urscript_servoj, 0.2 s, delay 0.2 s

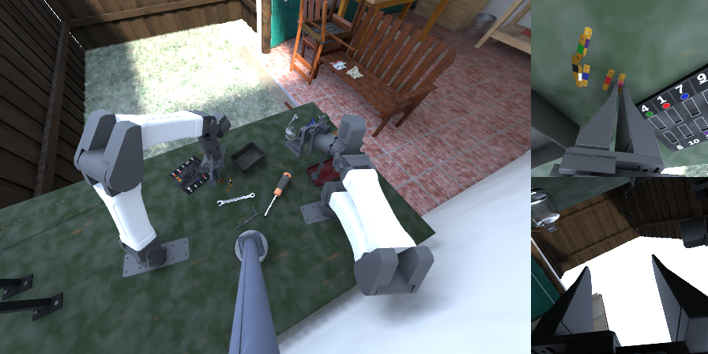R joints -13 -66 164 9 47 0, 288 -235 986, 84 50 -22, -47 86 20, 75. L joints 42 25 99 57 90 26, 288 67 862, -2 0 -100, 27 96 0, 5. Camera -96 -18 1478, 48 -13 -87, -27 -96 0
servoj([-0.2306, -1.1519, 2.8644, 0.1587, 0.8239, -0.0046]) # right
rq_move(0) # right
servoj([0.7321, 0.4384, 1.7310, 0.9862, 1.5624, 0.4535]) # left
rq_move(237) # left

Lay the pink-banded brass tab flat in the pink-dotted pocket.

servoj([0.7740, 0.2797, 1.9292, 0.8040, 1.6375, 0.4884]) # left
rq_move(252) # left
